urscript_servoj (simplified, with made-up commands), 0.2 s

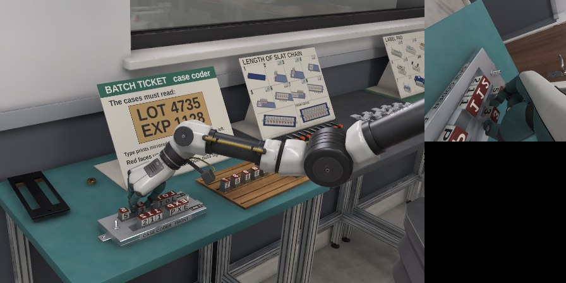R joints 44 15 51 32 -56 -69, 667 -359 39, 30 -30 -91, 71 71 0, 12, tips 14 28 124, 15 64 125, 7 45 63, -10 43 56, -22 42 50. Torso joints 447. Base. Camera 427 636 637, 7 -92 -38, -99 -9 5
servoj([0.7628, 0.2656, 0.8823, 0.5560, -0.9826, -1.2009])
rq_move(224)
set_thumb([0.014, 0.028, 0.124])
set_index([0.015, 0.064, 0.125])
set_middle([0.007, 0.045, 0.063])
set_ring([-0.010, 0.043, 0.056])
set_little([-0.022, 0.042, 0.050])
set_torso([0.447])
set_base([0.000, 0.000, 0.0000])

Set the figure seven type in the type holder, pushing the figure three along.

servoj([0.7618, 0.2672, 0.8916, 0.5546, -0.9892, -1.1965])
rq_move(223)
set_index([0.016, 0.066, 0.125])
set_middle([0.007, 0.042, 0.068])
set_ring([-0.010, 0.041, 0.060])
set_little([-0.021, 0.040, 0.055])
